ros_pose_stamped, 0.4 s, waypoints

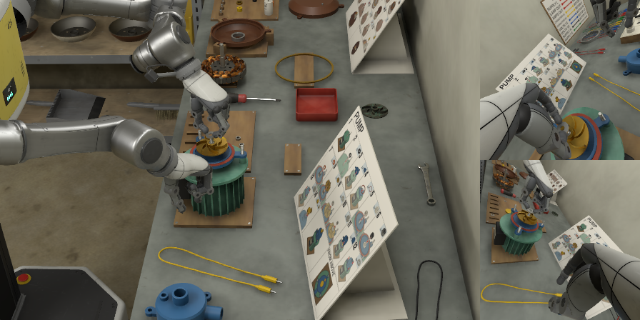R 576 -326 225, 0 0 -100, 71 70 0, 13, tips 15 30 134, 16 71 135, 7 47 81, -11 43 72. L 593 -47 202, 0 -1 -100, -86 50 0, 5, tips 17 -36 123, 19 -66 124, 7 -48 71, -11 -45 63. Base. Camera 798 -1569 1246, -7 80 -59, 100 6 -4
right_pose: {position: {x: 0.5764, y: -0.3264, z: 0.2254}, orientation: {x: 0.388, y: 0.922, z: 0.001, w: 0.001}}
right_gripper: {position: 0.0133}
right_thumb: {thumb_x: 0.0151, thumb_y: 0.0296, thumb_z: 0.1343}
right_index: {index_x: 0.0161, index_y: 0.0715, index_z: 0.1351}
right_middle: {middle_x: 0.0068, middle_y: 0.0468, middle_z: 0.0807}
right_ring: {ring_x: -0.0110, ring_y: 0.0432, ring_z: 0.0715}
left_pose: {position: {x: 0.5931, y: -0.0469, z: 0.2016}, orientation: {x: 0.498, y: -0.867, z: 0.002, w: 0.002}}
left_gripper: {position: 0.0049}
left_thumb: {thumb_x: 0.0172, thumb_y: -0.0357, thumb_z: 0.1226}
left_index: {index_x: 0.0187, index_y: -0.0662, index_z: 0.1240}
left_middle: {middle_x: 0.0070, middle_y: -0.0475, middle_z: 0.0705}
left_ring: {ring_x: -0.0106, ring_y: -0.0451, ring_z: 0.0629}
base: {forward: 0.0000, left: 0.0000, turn_left: 0.000}

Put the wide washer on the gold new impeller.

right_pose: {position: {x: 0.5763, y: -0.3265, z: 0.2254}, orientation: {x: 0.388, y: 0.922, z: 0.001, w: 0.001}}
right_gripper: {position: 0.0129}
right_thumb: {thumb_x: 0.0154, thumb_y: 0.0301, thumb_z: 0.1344}
right_index: {index_x: 0.0159, index_y: 0.0716, index_z: 0.1351}
right_middle: {middle_x: 0.0069, middle_y: 0.0468, middle_z: 0.0800}
right_ring: {ring_x: -0.0110, ring_y: 0.0432, ring_z: 0.0716}
left_pose: {position: {x: 0.5937, y: -0.0453, z: 0.1991}, orientation: {x: 0.498, y: -0.866, z: 0.030, w: 0.032}}
left_gripper: {position: 0.0000}
left_thumb: {thumb_x: 0.0182, thumb_y: -0.0406, thumb_z: 0.1212}
left_index: {index_x: 0.0193, index_y: -0.0616, index_z: 0.1223}
left_middle: {middle_x: 0.0070, middle_y: -0.0477, middle_z: 0.0712}
left_ring: {ring_x: -0.0106, ring_y: -0.0443, ring_z: 0.0636}
base: {forward: -0.0001, left: -0.0002, turn_left: 0.000}
